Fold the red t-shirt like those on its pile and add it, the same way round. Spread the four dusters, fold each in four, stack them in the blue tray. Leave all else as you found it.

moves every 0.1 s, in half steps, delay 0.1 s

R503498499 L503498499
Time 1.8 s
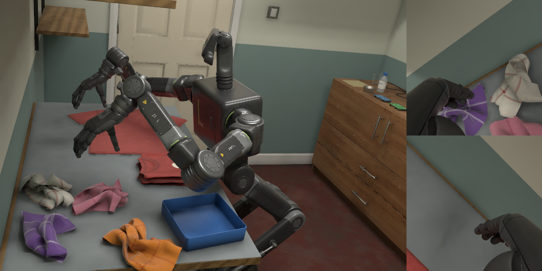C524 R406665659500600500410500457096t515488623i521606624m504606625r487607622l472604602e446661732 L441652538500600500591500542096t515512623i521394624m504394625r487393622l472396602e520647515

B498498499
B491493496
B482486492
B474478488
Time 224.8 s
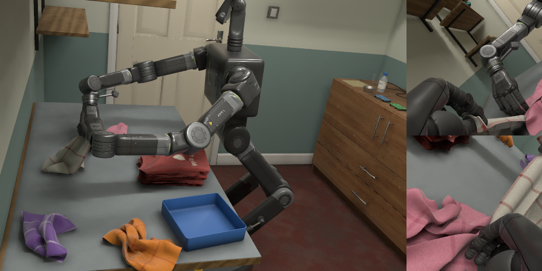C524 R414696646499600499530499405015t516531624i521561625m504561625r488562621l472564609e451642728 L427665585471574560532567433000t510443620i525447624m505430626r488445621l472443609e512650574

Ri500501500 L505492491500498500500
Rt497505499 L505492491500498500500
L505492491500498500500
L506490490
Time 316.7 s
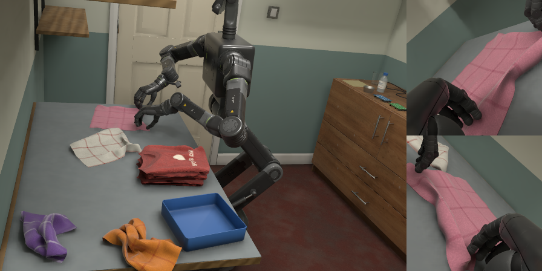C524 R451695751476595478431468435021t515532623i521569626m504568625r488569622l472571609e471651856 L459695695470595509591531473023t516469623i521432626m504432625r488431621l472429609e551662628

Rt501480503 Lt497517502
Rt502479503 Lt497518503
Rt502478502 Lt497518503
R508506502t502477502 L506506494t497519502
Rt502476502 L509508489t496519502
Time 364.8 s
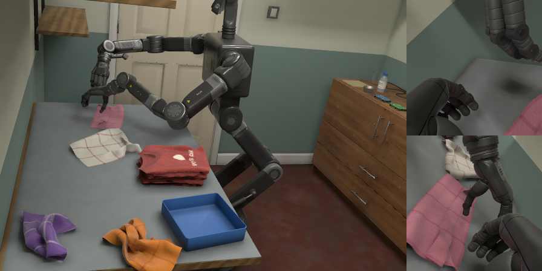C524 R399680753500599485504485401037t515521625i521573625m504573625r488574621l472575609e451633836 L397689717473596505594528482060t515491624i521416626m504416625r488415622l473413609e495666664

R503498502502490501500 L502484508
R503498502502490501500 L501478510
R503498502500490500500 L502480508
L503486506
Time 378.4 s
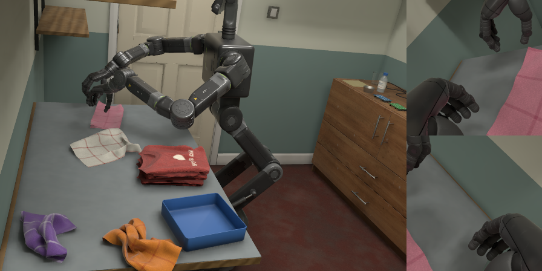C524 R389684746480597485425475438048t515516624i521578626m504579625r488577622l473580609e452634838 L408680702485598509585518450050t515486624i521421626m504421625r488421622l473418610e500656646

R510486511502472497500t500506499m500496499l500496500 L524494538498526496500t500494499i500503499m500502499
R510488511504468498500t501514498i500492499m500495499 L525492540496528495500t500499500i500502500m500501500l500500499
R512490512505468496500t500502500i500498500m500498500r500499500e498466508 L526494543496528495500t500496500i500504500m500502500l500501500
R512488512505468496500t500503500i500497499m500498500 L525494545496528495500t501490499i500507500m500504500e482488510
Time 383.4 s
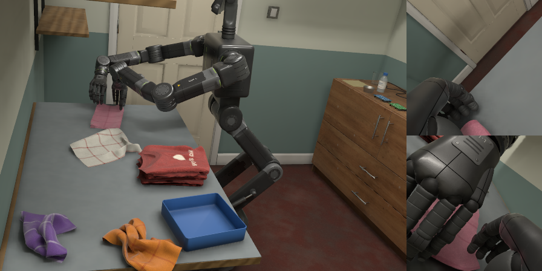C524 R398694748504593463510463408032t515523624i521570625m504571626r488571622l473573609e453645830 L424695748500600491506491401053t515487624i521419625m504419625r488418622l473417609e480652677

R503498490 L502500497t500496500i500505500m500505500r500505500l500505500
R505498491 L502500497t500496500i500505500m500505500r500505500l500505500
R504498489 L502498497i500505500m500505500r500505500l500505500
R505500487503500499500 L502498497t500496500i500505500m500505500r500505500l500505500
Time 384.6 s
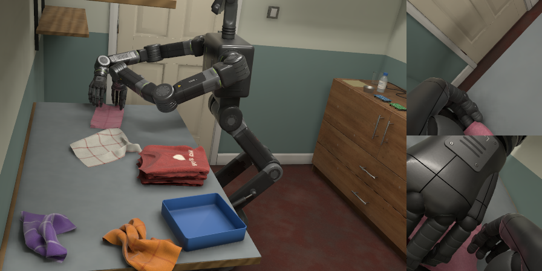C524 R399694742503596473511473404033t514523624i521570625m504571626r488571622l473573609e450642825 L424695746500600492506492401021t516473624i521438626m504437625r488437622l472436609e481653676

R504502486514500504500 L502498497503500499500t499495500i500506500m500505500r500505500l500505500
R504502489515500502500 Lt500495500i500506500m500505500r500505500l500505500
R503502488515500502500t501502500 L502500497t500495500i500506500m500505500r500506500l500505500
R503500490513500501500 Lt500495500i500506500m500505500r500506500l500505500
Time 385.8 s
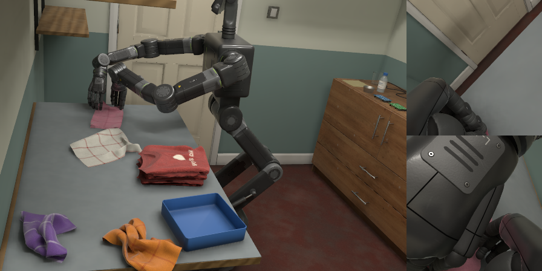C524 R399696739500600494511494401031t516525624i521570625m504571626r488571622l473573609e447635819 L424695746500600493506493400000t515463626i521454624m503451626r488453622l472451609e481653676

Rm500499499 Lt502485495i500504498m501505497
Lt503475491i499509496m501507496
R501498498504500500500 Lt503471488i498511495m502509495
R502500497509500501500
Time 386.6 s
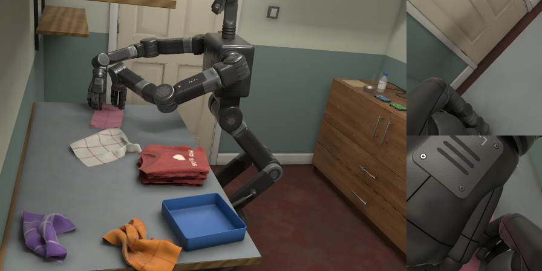C524 R399696738500600499511499401031t515524624i521570625m504570625r488571622l473573609e446634817 L424695745500600493506493400000t515460626i522453625m506450627r488453622l472451609e481653676

Li499513494
hold
hold
hold
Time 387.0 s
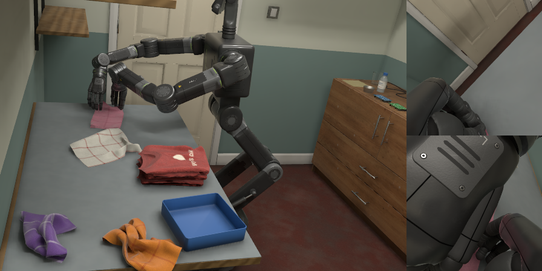C524 R399696738500600498511498401031t515524624i521570625m504570625r488571622l473573609e446634817 L424695746500600493506493400000t515460626i518451625m505450627r488453622l472451609e481653676

Rm500502501
hold
Rt500502500i500499500m500500501r500496500l500495500
R503504499t500510498i500495499m500498499r500494500l500494500
Rt501518496i500490498m500495499
Rt501518495i499489498m500495499r500497500l500497500
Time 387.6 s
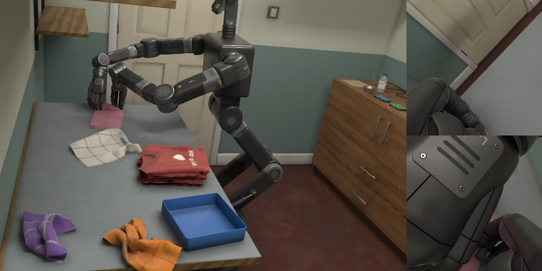C524 R399696738500600498511498401020t516532623i521567625m504568624r488566622l472568609e446634817 L424695746500600493506493400000t515460626i518452625m505451627r488453622l472451609e481653676

Rt501514496i499490498m500495499r500498500l500497500
Ri500492498m500496499r500496500l500496500
R501504503t500502500i500495499m500497500r500496500l500496500
Rt500498502i500497500r500496500l500497500
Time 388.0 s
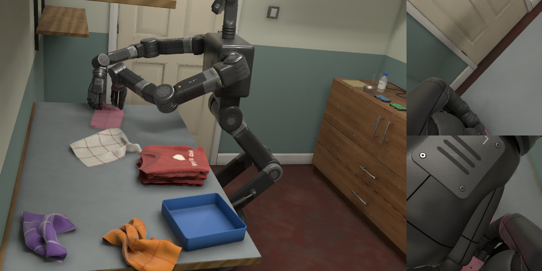C524 R399696738500600499511499401004t516542620i521561624m504562623r488562622l472564609e446634817 L424695746500600493506493400000t515460626i518452625m505451627r488453622l472451609e481653676

R503506502t499495502i500499500m500500501l500498500
Rt499495502i500499500m500500501r500498500l500498500
Rr500498500l500497500
Rt500497501i500500501l500498500
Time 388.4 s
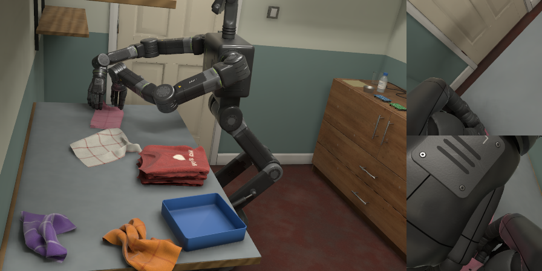C524 R399696738500600498511498401009t515537622i521561624m504562624r488559622l472561609e446634817 L424695746500600493506493400000t515460626i518452625m505451627r488453622l472451609e481653676

Rt500503499i500497500m500498500
Rt501511496i500493498m500496499r500499500
R502506504t502514495i500491498m500495499l500499500
Rt501510496r500499500
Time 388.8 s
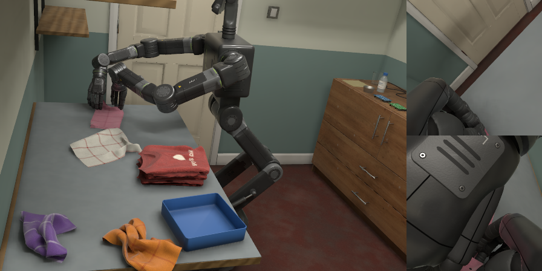C524 R399696738500600498511498401004t516541621i521560624m504560624r488558622l472560609e446634817 L424695746500600493506493400000t515460626i518452625m505451627r488453622l472451609e481653676

Rt501510496
R502506504t501511496i499491497m500496499r500498500l500499500
Rm500495499l500498500
Rt501511496i499490497
Rt501511496i500490497r500499500
Rt502512496r500499500
Rm500495498l500499500
Rt501513495i500489496m500494498r500499500
Rr500499500
Rl501499500
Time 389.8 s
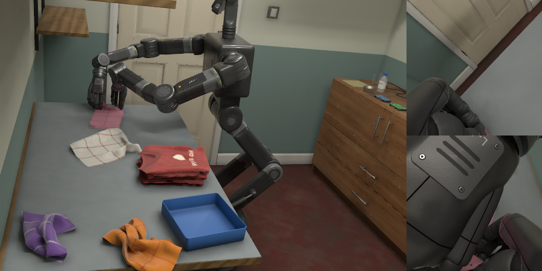C524 R399696738500600498511498401001t516543622i522559625m504559625r488554622l472556609e446634817 L424695746500600493506493400000t515460626i518452625m505451627r488453622l472451609e481653676

Rr500499500
R502506504 L503498499
R503500499 L503494495
R502492497 L502488492
R504486493 L502482489
R504482489 L503480490
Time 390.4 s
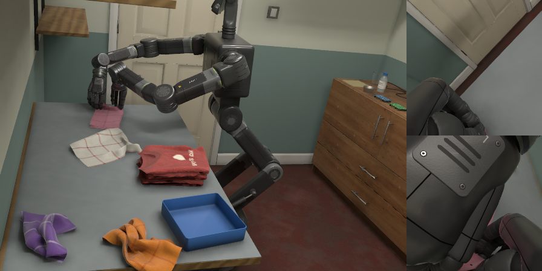C524 R399695737500600499511499401000t516543622i522559625m504558625r488553622l473555609e446634816 L424694744500600493506493400000t515460626i518452625m505451627r488453622l472451609e481653675

R505478484 L504478486
R504476481 L504478481
R505474480m501495498 L505476480
R504476481 L504478481
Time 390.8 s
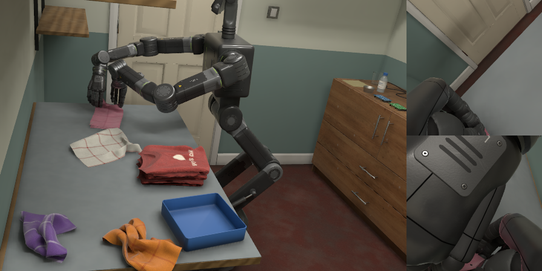C524 R400691734500600499511499401000t516543622i522559625m504557625r488553622l473555609e445632814 L424690741500600493506493400000t515460626i518452625m505451627r488453622l472451609e481651672

R505484487 L504484486e498488487
hold
R503498499
L502498501
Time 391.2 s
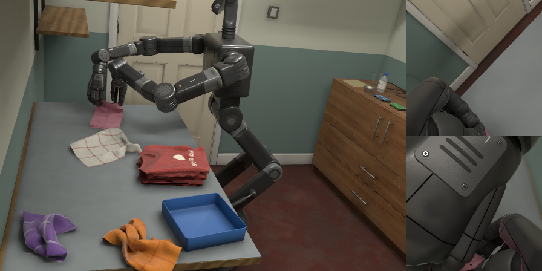C524 R400689733500600499511499401000t516543622i522559625m504557625r488553622l473555609e445631814 L425688740500600493506493400000t515460626i518452625m505451627r488453622l472451609e481650670

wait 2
R503492495502500501500 L503490495502500501500
R504486489 L504482489
R506482485502500501500 L505476484503500499500
R507482483504500500500 L504476481504500500500
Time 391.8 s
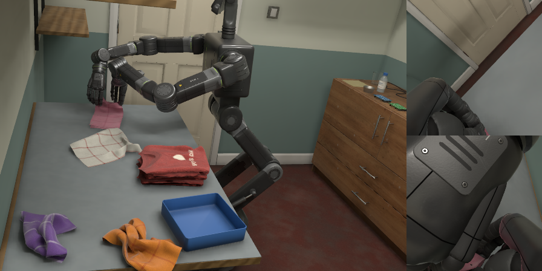C524 R400688732500600500511500401000t516543622i522559625m504557625r488553622l473555609e445630813 L425686739500600494506494400000t515460626i518452625m505451627r488453622l472451609e482649669

R506480482 L505474480
R505478480504500500500 L506472478504500500500
R506478478504500500500 L505470475
R509480477504500500500i499489497 L506470474504500500500
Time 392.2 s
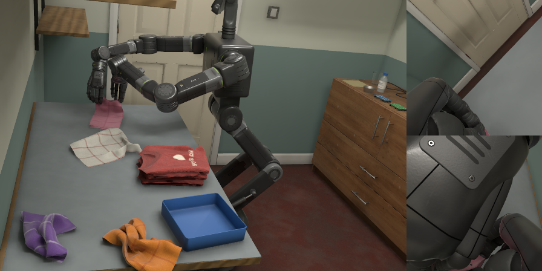C524 R401684728500600502511502401000t516543622i522559625m504557625r488553622l473555609e444628810 L425681735500600496506496400000t515460626i518452625m505451627r488453622l472451609e483648665

R509482477506500501500 L506472471506500501500
R506480478508500502500r500499500l500499500 L507474469509500501500
R505482475508500502500t501514494i498488496m500494498 L509476468511500502500
R507484476508500502500e499480467 L508476467511500502500
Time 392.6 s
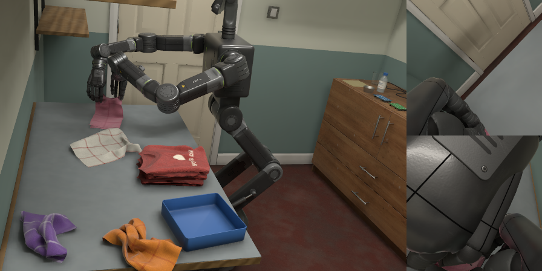C524 R402680723499600507511507401000t516543622i522558625m504557625r488553622l473555609e444624803 L426675729499600502506502400000t515460626i518452625m505451627r488453622l472451609e485648659

R507484476506500501500r500499500l500499500e498480464 L507478469509500501500
R506484478506500501500t502515494 L506478471509500501500
R506488478507500500500 L507480472509500501500
R505488480506500501500r500499500l500499500 L507484472509500501500
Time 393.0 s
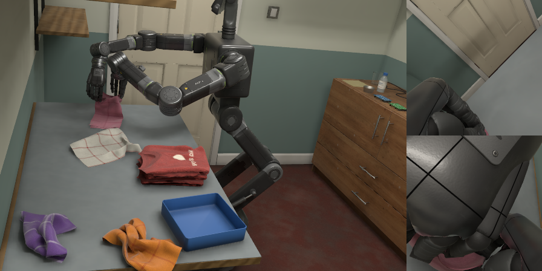C524 R402678719498599512511512401000t515542622i520558626m504556625r488552622l473554609e444621799 L427672723498600508506508401000t515460626i518452625m505451627r488453622l472451609e488648655

R506490482506500501500i500487496 L508486475507500500500
R505492487504500500500m500494498 L505488480506500501500
R504494493i500487495 L504492489
R503496499502500501500t502517493r500499500
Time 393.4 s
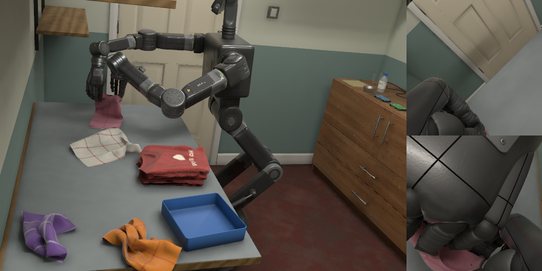C524 R403676715498599516511516402000t516542623i521557626m504556625r488551622l473553609e444619792 L428669718498599514506514401000t515460626i518452625m505451627r488453622l472451609e491649651

Rl500499500
hold
hold
R502498501
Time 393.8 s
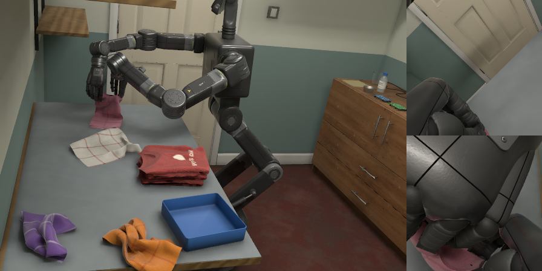C524 R403676715498599517511517402000t516542623i521557626m504556626r488550622l473552609e444619792 L428669717498599514506514401000t515460626i518452625m505451627r488453622l472451609e491649651

hold
L502498504
L501498505
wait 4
R501498505 L502496504 B500501500
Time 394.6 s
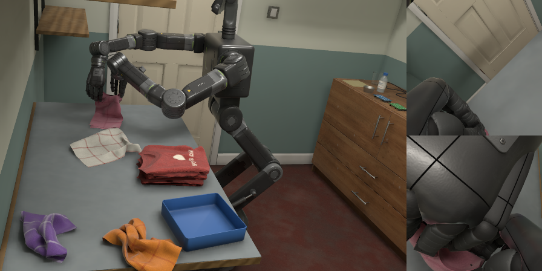C524 R403676715498599517511517402000t516542623i521557626m504556626r488550622l473552609e444619792 L428669718498599514506514401000t515460626i518452625m505451627r488453622l472451609e491649652

R502498508 L501496505 B501503500
R501498510 L501498510 B501504500
R501498510 L501500510 B501505500
R504498514 L504498514 B502506500
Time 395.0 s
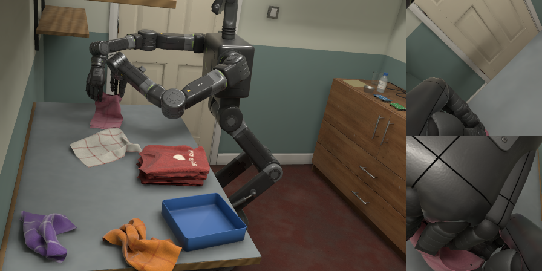C524 R403676715498599517511517402000t516542623i521557626m504556626r488550622l473552609e444619792 L428669718498599514506514401000t515460626i518452625m505451627r488453622l472451609e490649651

R503496518 L503496518 B502507500
R502498520 L502498520 B502508500
R503498523 L503498523 B503510500
R505498524 L504498525 B503511500
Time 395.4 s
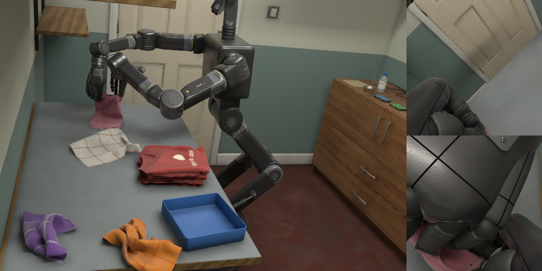C524 R403676715498599517511517402000t516542623i521557626m504556626r488550622l473552609e443619793 L428669718498599514506514401000t515460626i518452625m505451627r488453622l472451609e489649649

R501498526 L501498526 B503512500
R503498527 L503498527 B503512500
R503496530 L503498530 B504513500
R503498534 L504498533 B504514500
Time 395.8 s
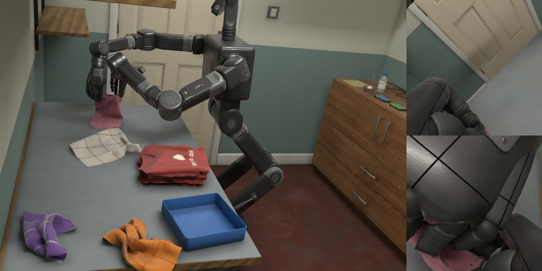C524 R403676715498599517511517402000t516542623i521557626m504556626r488550622l473552609e443619793 L428669718498599514506514401000t515460626i518452625m505451627r488453622l472451609e487649646

R501498533e501494531 L502498532 B504514500
R503498534 L502496532 B504515500
R503496534 L503496534e488494516 B504515500
R503498534 L503498534e488494516 B504516500
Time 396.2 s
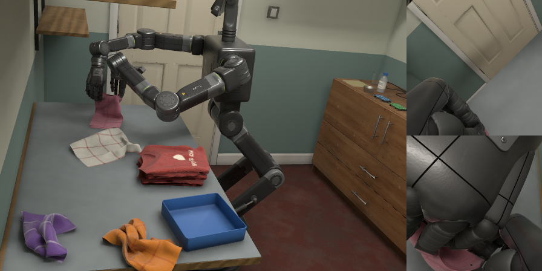C524 R403676715498599517511517402000t516542623i521557626m504556626r488550622l473552609e443618793 L428669718498599514506514401000t515460626i518452625m505451627r488453622l472451609e485649643

R503498534 L504498537 B505516500
R502498536 L504498537 B505516500
R502498536 L502498536 B504516500
R504498537 L504498537 B504516500
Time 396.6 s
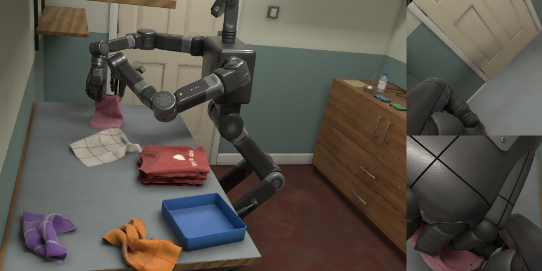C524 R403676715498599517511517402000t516542623i521557626m504556626r488550622l473552609e443619793 L428669718498599514506514401000t515460626i518452625m505451627r488453622l472451609e482649639

R505496535 L505496535 B504515500
R505498535 L503496534 B504515500
R503498534 L501498533 B504515500
R502498532 L502498532 B504515500
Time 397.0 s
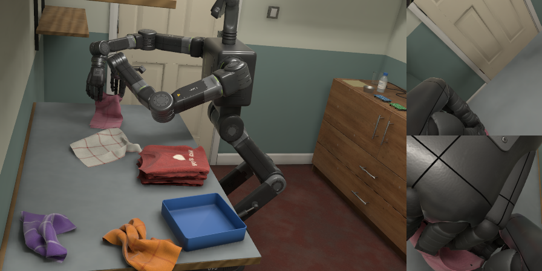C524 R403676715498599517511517402000t516542623i521557626m504556626r488550622l473552609e445619792 L428669718498599514506514401000t515460626i518452625m505451627r488453622l472451609e480649637

R502498532 L503498530 B504515500
R503498530e508494526 L504498528 B504514500
R503496527 L504498528 B504513500
R503496527 L503498527 B503512500
